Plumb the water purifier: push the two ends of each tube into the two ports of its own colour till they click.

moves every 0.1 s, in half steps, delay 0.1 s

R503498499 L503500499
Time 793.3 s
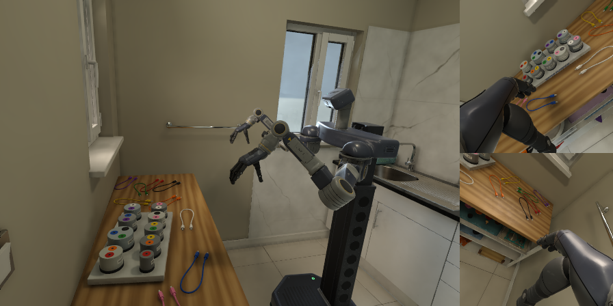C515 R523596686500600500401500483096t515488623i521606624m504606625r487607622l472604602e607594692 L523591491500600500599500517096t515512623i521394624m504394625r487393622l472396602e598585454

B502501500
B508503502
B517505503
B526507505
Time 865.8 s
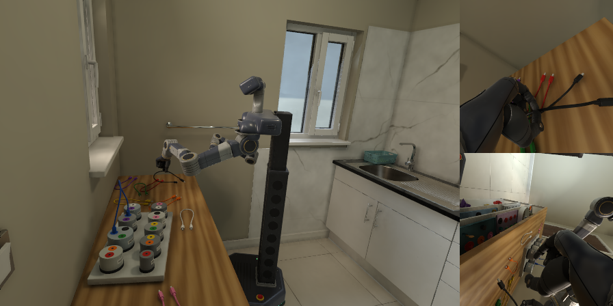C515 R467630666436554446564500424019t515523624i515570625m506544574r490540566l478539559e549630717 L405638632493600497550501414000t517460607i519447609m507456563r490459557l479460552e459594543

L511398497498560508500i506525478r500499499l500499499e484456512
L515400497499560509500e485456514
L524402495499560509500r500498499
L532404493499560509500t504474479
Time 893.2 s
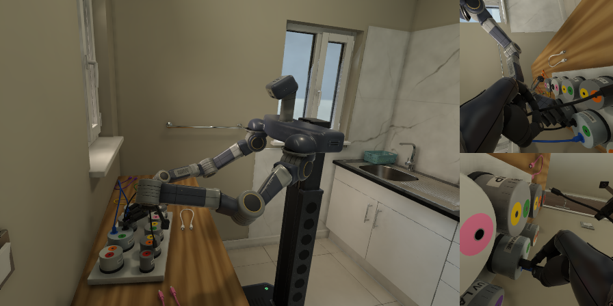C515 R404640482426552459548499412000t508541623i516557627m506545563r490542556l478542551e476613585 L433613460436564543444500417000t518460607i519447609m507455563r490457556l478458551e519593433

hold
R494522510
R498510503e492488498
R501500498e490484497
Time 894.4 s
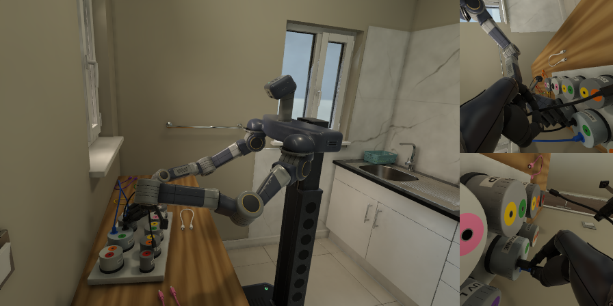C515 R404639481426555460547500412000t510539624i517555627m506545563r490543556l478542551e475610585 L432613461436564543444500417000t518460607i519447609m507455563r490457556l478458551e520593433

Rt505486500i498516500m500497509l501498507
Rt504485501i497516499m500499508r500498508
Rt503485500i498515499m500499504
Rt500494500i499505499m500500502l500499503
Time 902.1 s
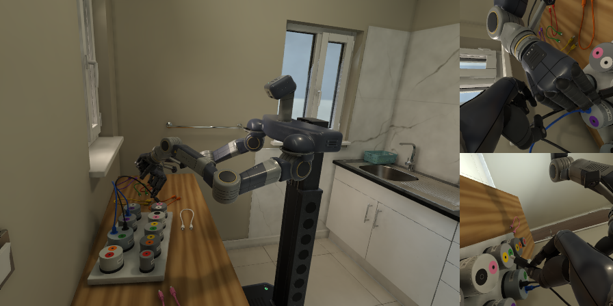C515 R423623511477578442562465429000t515537625i517551625m506544567r490540560l479540554e475607604 L408603510440576477536500407014t517474607i517432607m506457573r490460565l479461558e504582449

Rm500500497r500501497l500501498 Lt500501499i500499500m500499502l500500501
Rm500500497l500501498 L507496500r500500501
Rr500501498 L521478503i500501500
Rm500501498r500501499l500501499 L536460502
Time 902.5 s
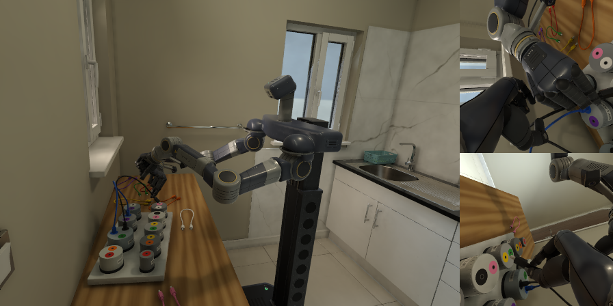C515 R423623511477578442562465429000t515537625i517551625m506544564r490541557l478541552e475607604 L410602511440577477536500407016t517475606i517431607m506456574r490460566l478461559e504581448

Rr500502499 L541462473e519486467
R504498500499500502500 L544480440e533496450
R507504504499498513500 L551510432499504502500e551524439
R509512508497494526500e512512519 L559536446499508506500e558544443
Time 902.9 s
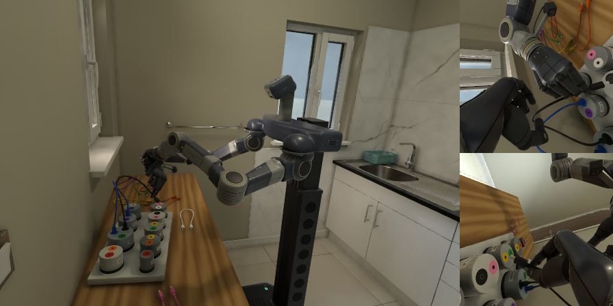C515 R423623512476577441562466430000t515537625i517551625m506545563r490543556l478542551e475607604 L417597503439576477536500407016t517475606i517431607m506456574r490460566l478461559e508580442

R512518511495492536500 L566558478497510510500e558556455
R513522517495492545500 L571570509496512511500e558566467
R514524520494490550500 L572576523495514513500e556568479
R514524520494490547500 L569574524495514513500e557566485
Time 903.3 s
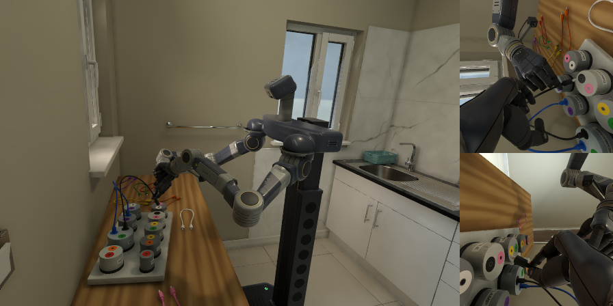C515 R425628515456563436575487435000t515537625i517551625m506545563r490543556l478542551e482614611 L433612500430569481526500403016t517475606i517431607m506456574r490460566l478461559e524595430

R512520516495492541500 L560564521496512511500e551558492
R509516512495494532500 L547550515498510508500e544548495
R506508506497496517500 L527528509500506504500e524524498
R503502502500498504500 L510510503
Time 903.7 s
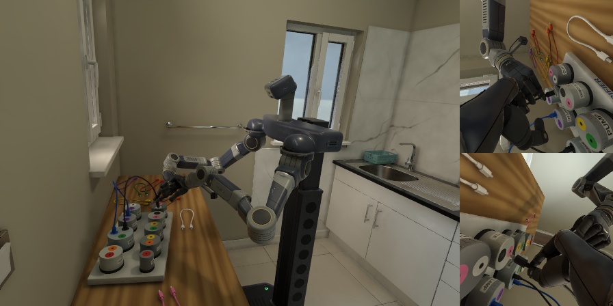C515 R426631517446550432579503439000t516537625i517551625m506545563r490543556l478542551e488619614 L442622503425564485519500402016t517475606i517431607m506456574r490460566l478461559e532604429

hold
hold
hold
hold
R503502499498500508500
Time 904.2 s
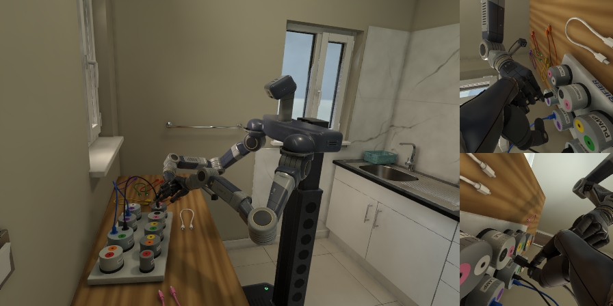C515 R426631517446550432579504439000t516537625i517551625m506545563r490543556l478542551e488620614 L442623504425564485519500402016t517475606i517431607m506456574r490460566l478461559e534605428

R504506498495500513500
R505510499493500517500
R505512499493500519500
R505512499494500515500
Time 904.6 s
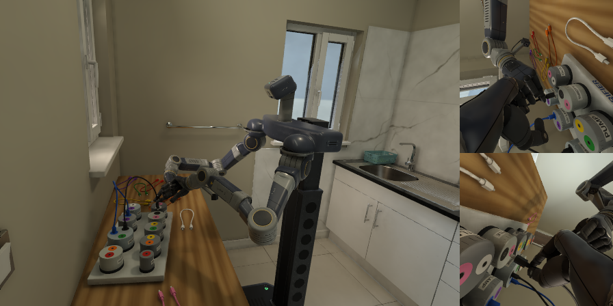C515 R426633517441541431579509439000t516537625i517551625m506545563r490543556l478542551e493624614 L442623504425564485519500402016t517475606i517431607m506456574r490460566l478461559e534605428

R505510499498500508500
R503506499
hold
hold
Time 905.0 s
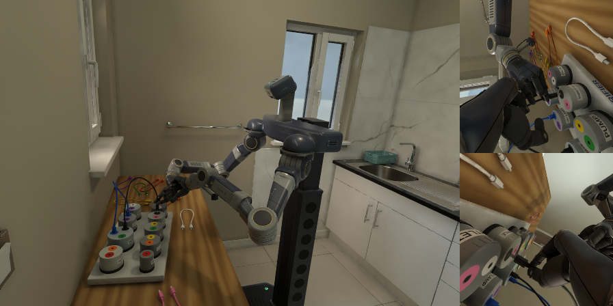C515 R427634516439537430578513439000t516537625i517551625m506545563r490543556l478542551e494626613 L443623504425564485519500402016t517475606i517431607m506456574r490460566l478461559e534605428

hold
R503504502496500502500
R503508502493500505500
R502514501
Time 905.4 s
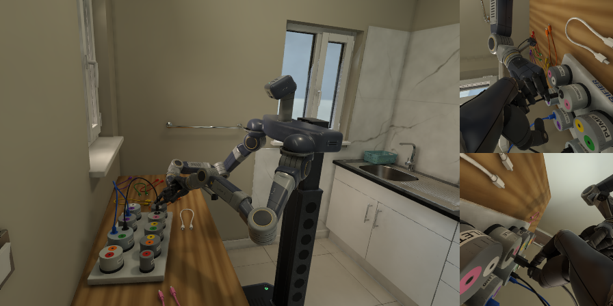C515 R427635516439535429578513439000t516537625i517551625m506545563r490543556l478542551e495626613 L442623504425564485519500402016t517475606i517431607m506456574r490460566l478461559e534605428

R502514501
R502512501t500513496i502487495
Rt501516495i503485494
Rt502518494i503483493
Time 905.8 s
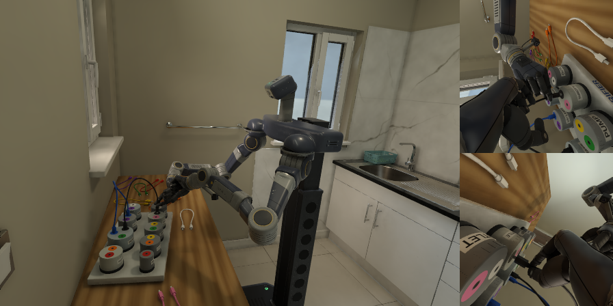C515 R427637516438533429578513438000t515537624i517551626m506545563r490543556l478542551e497628612 L443623504425564485519500402016t517475606i517431607m506456574r490460566l478461559e534605428

Rt502520493i503480492
Rt502522491i502478489
Rt503524490i503476488
Rt503525490i504476488
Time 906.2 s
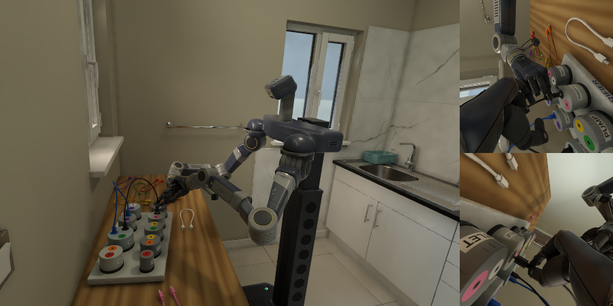C515 R427637516438533429578513438000t514538624i517551625m506545563r490543556l478542551e497628612 L443623504425564485519500402016t517475606i517431607m506456574r490460566l478461559e533605428

hold
hold
hold
R501508503
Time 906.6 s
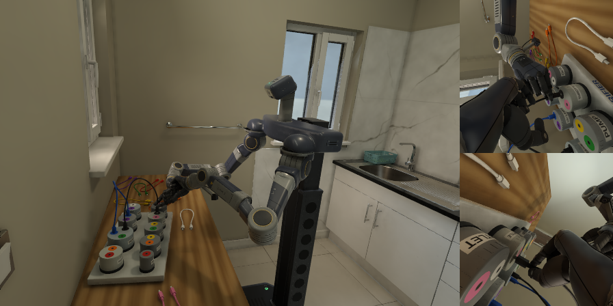C515 R427637516438533429578512438000t514537625i517551626m506545563r490543556l478542551e497628612 L443623504425564485519500402016t517475606i517431607m506456574r490460566l478461559e533605428

R501516503
R501520503
R500524504
Rt505526490
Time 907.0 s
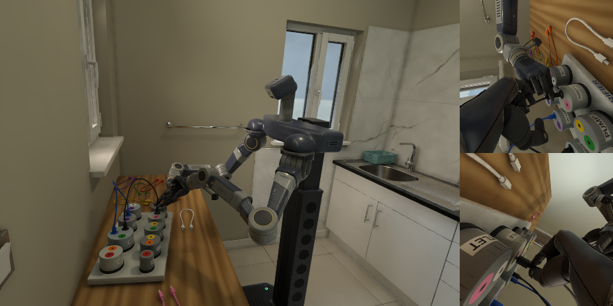C515 R427638517438532429578513438000t513537625i517551626m506545563r490543556l478542551e497629612 L443622504425564485519500402016t517475606i517431607m506456574r490460566l478461559e533605428

R499520502
hold
hold
R499526502
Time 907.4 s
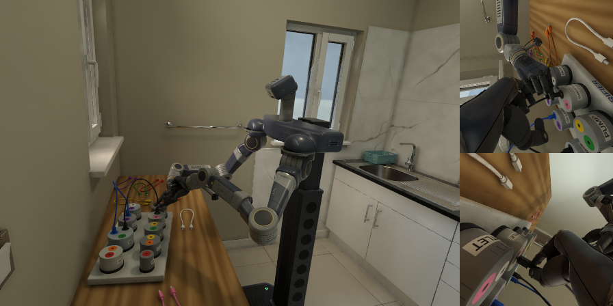C515 R426638517438532428578513438000t512538625i517552626m506545563r490543556l478542551e497629612 L443623504425564485519500402016t517475606i517431607m506456574r490460566l478461559e533605428

R499534502
R498536503
R493532508
R490532510
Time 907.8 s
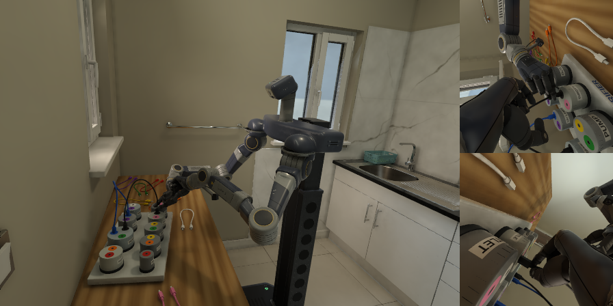C515 R426640517438531428578512438000t509539624i516553626m506545563r490543556l478542551e498629611 L443623503425564485519500402016t517475606i517431607m506456574r490460566l478461559e533605428

R488532514
R488530514
hold
Rt509522491i506471487
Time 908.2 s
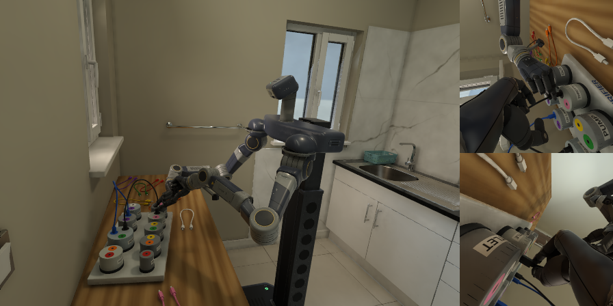C515 R425640517439531428578512439000t508541623i516555626m506545563r490543556l478542551e497629611 L443622503425564485519500402016t517475606i517431607m506456574r490460566l478461559e534605428

hold
hold
hold
hold
R495520509e500496507
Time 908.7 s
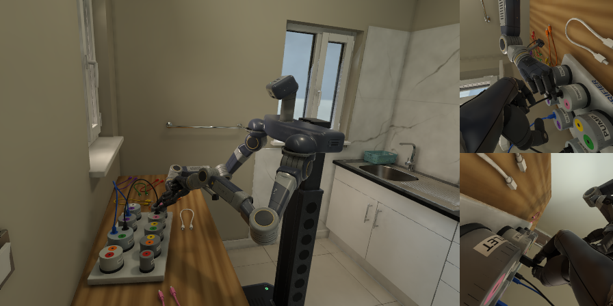C515 R425641517439531428578512439000t508542623i516555627m506545563r490543556l478542551e497629611 L443622503425564486519500402016t517475606i517431607m506456574r490460566l478461559e533605428

R501510505
R506502501
R510494499
R510492499
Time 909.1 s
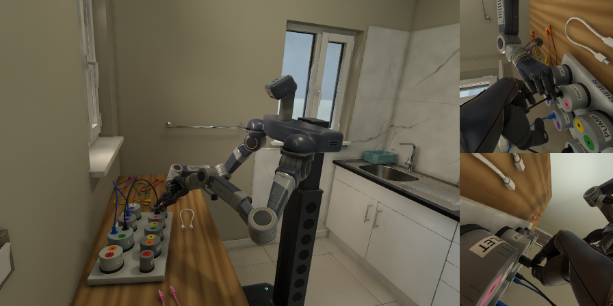C515 R426640517438533429578512438000t508541623i516554626m506545563r490543556l478542551e497628612 L442623504425564486519500402016t517475606i517431607m506456574r490460566l478461559e533605429

hold
hold
hold
Rt508521491i505473487 Lt500497500i500503500
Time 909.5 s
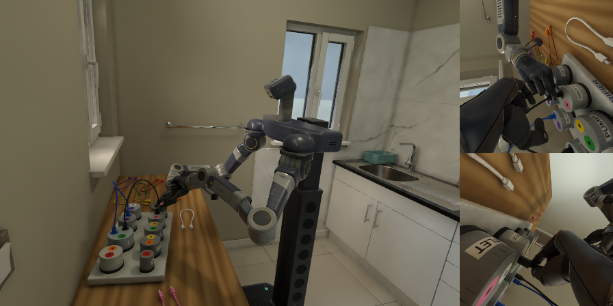C515 R426640516438534429578512438000t509541623i516553626m506545563r490543556l478542551e497629612 L442623504425564485519500402016t517475606i517431607m506456574r490460566l478461559e533605428

Rt507513495i503483493m500499502r500499502l500499501 Lt500494498i501506498m500500499r500500499
Rt506496500i500502499m500499506r500498506l501499503 Lt500498500i500503500m501500500r500499500
R505496503t506484501i498516500m500499510l501498507 Lt500494498i501506498m500500499r500500499l501500499
Rt506483501i499519499m500500509l501498506 Lt501486494i502513494m500500497r500500497l501500497
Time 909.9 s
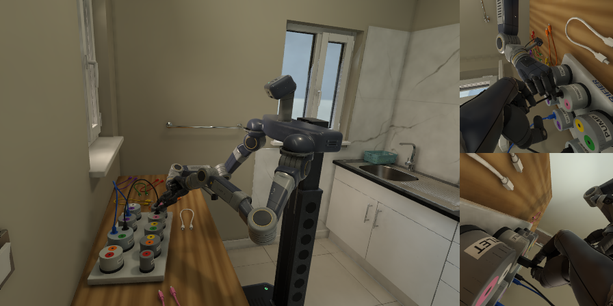C515 R426640516438534429578512438000t511538624i516553626m506544567r490541559l478541553e497628612 L442623503425564485519500402010t517471606i518435607m507456574r490460566l478461559e534605428

Rt504484500m500500506r500500502 Lt500499500i500502500m499500500r500501500l501500500
Rt501494500i500507500r500500502l500499502 Lt500505502i499495503r500500501l500500501
Rr500500502l500500502 Lm500500502
Rt499502500i499499500r500500502 Lm500500501
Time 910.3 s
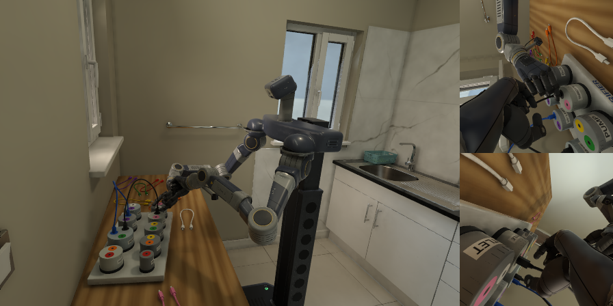C515 R427640517438534429578512438020t516522624i516571625m506544574r490541563l479539558e497628612 L443623504425564485519500402006t518468605i518438607m506457573r490460565l479461559e534605428

Rr500500502
R503498502r500500502 L502498501501498498500
R510494510 L502492501505494487500
R520490521 L500486500510488475500
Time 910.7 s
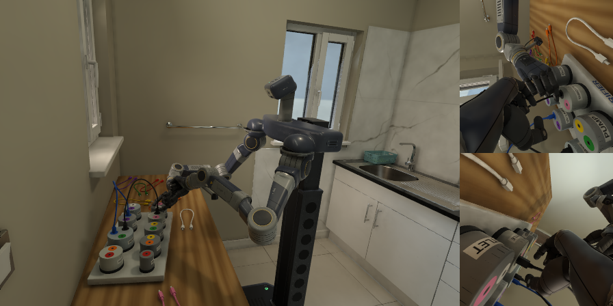C515 R427639517438534429578512438018t515524624i515570625m506544574r490541565l479539560e497628612 L443623504426566485520501402011t518471606i518435608m506457574r490460566l479461559e533605429

R527486529 L497480501514482464500
R533482535 L495476501519478455500
R537480540e533508523 L495474501520478454500
R541480542501500498500e534506524 L496474500518476453500
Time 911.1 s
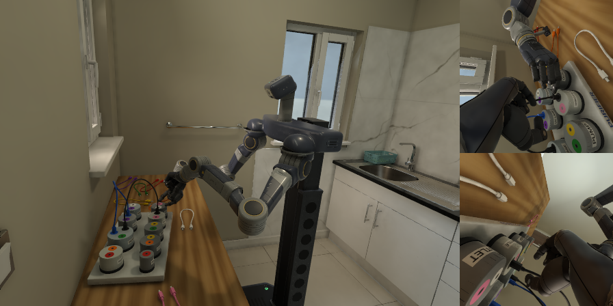C515 R433636524438534429578513438018t515524624i515570625m506544574r490541566l479539560e503631615 L442619504450586485534504406011t518471606i518435608m506457574r490460566l479461559e525598431

R543482541502498497500e532506521 L497474498520476454500
R546488540503496495500 L497474498521474455500
R550492538504494493500 L495474497524470458500
R550494538505494491500 L495470497525468461500e478476515
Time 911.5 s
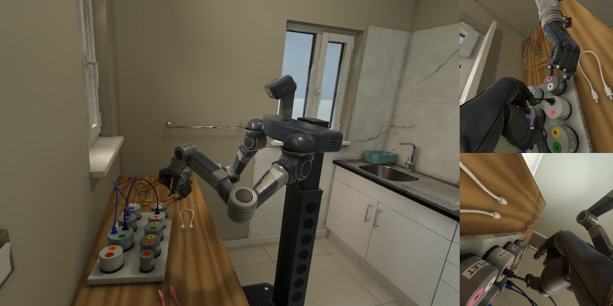C515 R444633534441537428579511440018t515524624i515570625m506544574r490541566l479539560e513633620 L442613504489599495555502417011t518471606i518435608m506457574r490460566l479461559e515590436

R549496535505494491500 L496468495526464467500e486482508
R549494535505494491500 L499466495526460471500e495488501
R551494536503494490500 L500464496521456480500e500488496
R551494536505494491500 L500460496512450486500e503478490
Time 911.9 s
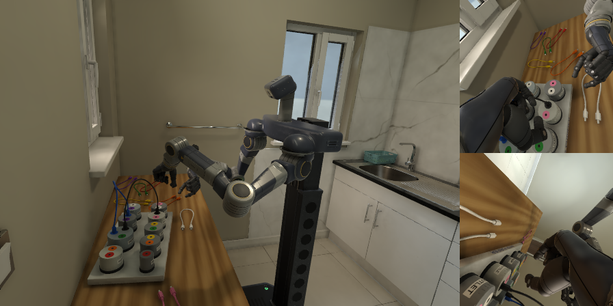C515 R454632542447543427582507444018t515524624i515570625m506544574r490541566l479539560e521635622 L442606504510599514578501437011t518471606i518435608m506457574r490460566l479461559e514586436

R550496538505494491500 L504458498504446493500
R550496538505494491500 L507456500495446501500
R551496536505496491500e530502508 L511460504483448506500
R549496535505496491500e529500510 L516464509472452505500
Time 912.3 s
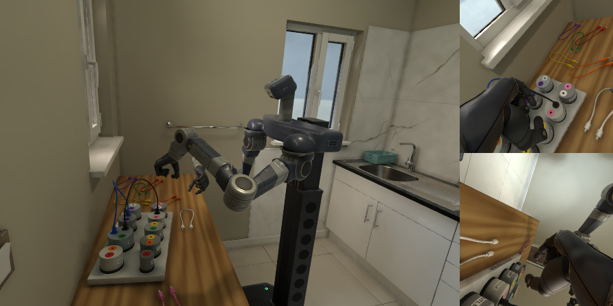C515 R464632549451548427585504447018t515524624i515570625m506544574r490541566l479539560e527636623 L442598503506599515595499467011t518471606i518435608m506457574r490460566l479461559e514581435

R546496536505494491500e527500506 L519472511465458505500
R543496534505494491500e524498502 L519478511460464505500
R535496527504496493500e521500503 L518482508463470504500
R528496519e514500504 L517486507469476501500
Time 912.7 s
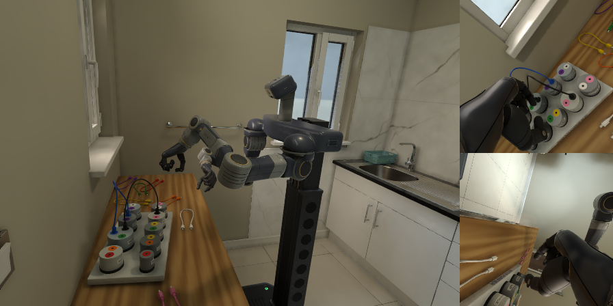C515 R474631556457553427586501450018t515524624i515570625m506544574r490541566l479539560e534636624 L446593504501599490600499497011t518471606i518435608m506457574r490460566l479461559e509565440

R518498508501498498500e505500503 L511492502484486500500
R506500501501498498500e499498502 L504496500495496501500
hold
hold
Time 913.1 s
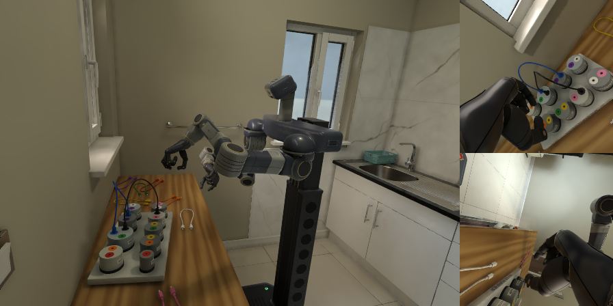C515 R476631558459554427587500451018t515524624i515570625m506544574r490541566l479539560e536636624 L447591505501598479600501506011t518471606i518435608m506457574r490460566l479461559e505558447

hold
hold
Re498492515
Re500476539
Re499462557
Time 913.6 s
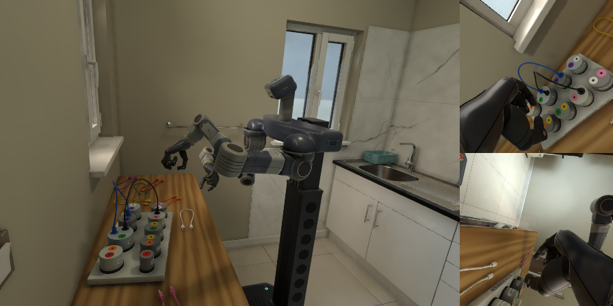C515 R476631558459555427587500451018t515524624i515570625m506544574r490541566l479539560e536635625 L447591505501598479600500506011t518471606i518435608m506457574r490460566l479461559e505558447

Re497454561
Re496450560
Re493446556
Re491444552
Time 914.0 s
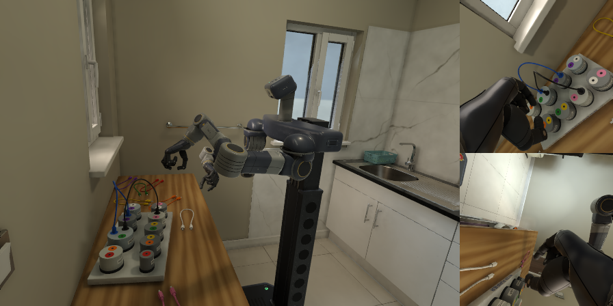C515 R476631558459555427587500451018t515524624i515570625m506544574r490541566l479539560e536623641 L447591505501598479600500506011t518471606i518435608m506457574r490460566l479461559e505558447

R503498499e489444547
Re491460532
hold
hold
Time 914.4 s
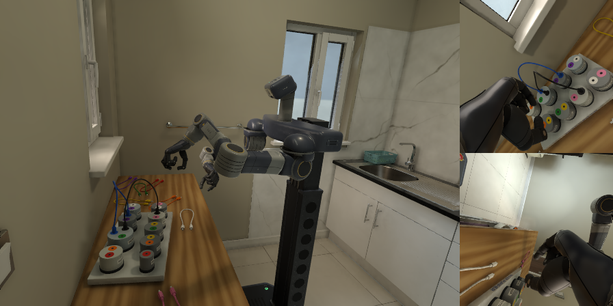C515 R476631558459555427587500451018t515524624i515570625m506544574r490541566l479539560e534615648 L447591505501598479600500506011t518471606i518435608m506457574r490460566l479461559e505558447

hold
B500494497
B501483489
B502469481
